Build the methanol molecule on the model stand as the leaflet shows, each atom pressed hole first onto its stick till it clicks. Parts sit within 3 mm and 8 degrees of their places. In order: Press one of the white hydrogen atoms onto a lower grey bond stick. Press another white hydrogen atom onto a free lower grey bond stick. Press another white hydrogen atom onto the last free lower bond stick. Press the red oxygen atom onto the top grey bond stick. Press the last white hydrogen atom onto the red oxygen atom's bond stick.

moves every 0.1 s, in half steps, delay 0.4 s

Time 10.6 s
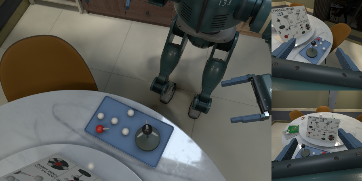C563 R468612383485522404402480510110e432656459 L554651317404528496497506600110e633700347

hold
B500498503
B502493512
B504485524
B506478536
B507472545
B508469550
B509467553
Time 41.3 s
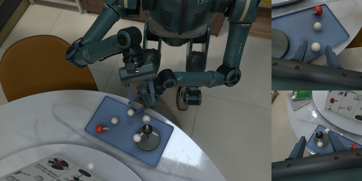C563 R491667325515571431402500478060e429676383 L478726344432568471461500592048e585712376

L493522496
L497512498
hold
hold
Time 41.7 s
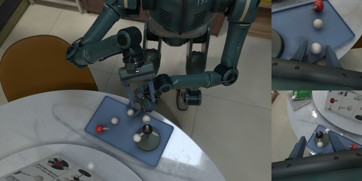C563 R491667325515571431402500478060e429676383 L475734343432568471461500592044e583713378

L500500500500500500460
hold
hold
hold
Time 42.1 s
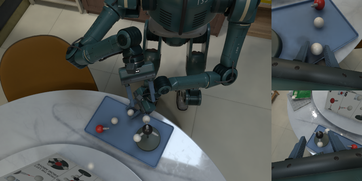C563 R491667325515571431402500478060e429676383 L474735343432568471461500592040e582714378

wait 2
L500488500
L504478505502500501500
L519480534508498505500e519516519
L538490563515494510500
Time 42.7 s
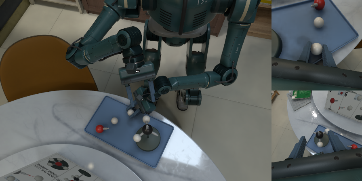C563 R491667325515571431402500478060e429676383 L474735343432568471461500592030e582713378

L553494580520492513500
L559492581523490515500
L563490576529488519500
L561486568530488520500
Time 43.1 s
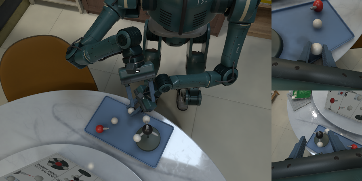C563 R491667325515571431402500478060e429676383 L477732347431567473460495592030e586717382

L559486553530488520500
L555486536530488520500
L551484521530488520500
L547482509530488520500
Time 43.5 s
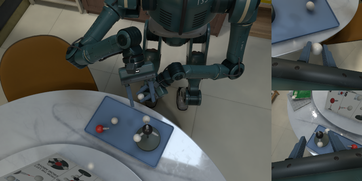C563 R491667325516571431402500478060e429676383 L490730364425562479455474585030e601723395

L543482497530488520500
L540482486529488521500
L535484475529488521500
L532484466529488519500
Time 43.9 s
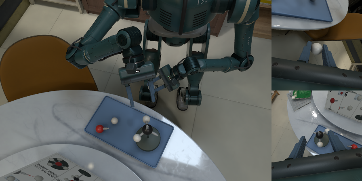C563 R491667325516571431402500478060e429676383 L501726371418555485453450573030e613723404

L527482455529488519500
L524482449530488520500
L519484441529488521500
R501506498 L514486438527488520500
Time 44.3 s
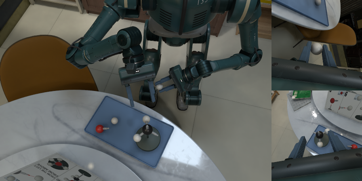C563 R491667325515571431402500478060e429676383 L510723367411545488457429555030e622721407

R503534488 L512486434529488519500
R505564474 L508484429530488520500
R506586466 L503486426530488520500
R508588465500500500479 L500488423529486519500
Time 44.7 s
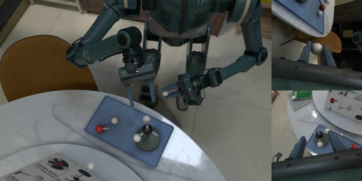C563 R491667325515571431402500478060e429676383 L515719356406533489465413534030e624719404

R508570469 L496490421529486519500
R507546474498500499469 L493490422529488519500
R506538476 L490492420529488519500
R505536477 L486494419529486519500
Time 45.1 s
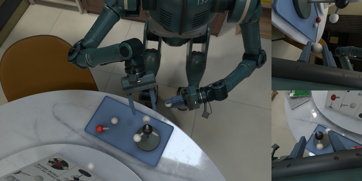C563 R492681319515571431402500478060e429684387 L516716340403522486476404511030e619719399

R504532483 L482496421530486520500
R502522489500500500476 L478496424530488520500
L474498423529488519500
L471500427527486517500
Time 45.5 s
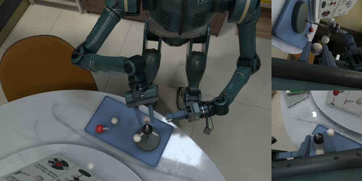C563 R494692313515571431402500479024e430688388 L514714323403512481490401488030e610720392

L475502446522488514500
L483502463515492510500
L491500480508496505500
hold
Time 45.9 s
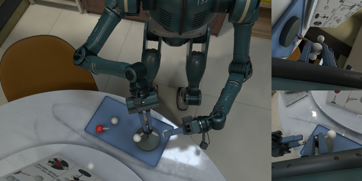C563 R494696311515571431402500479009e431689389 L509714307403502474507406467030e598718385

hold
hold
L502494511
L503486521
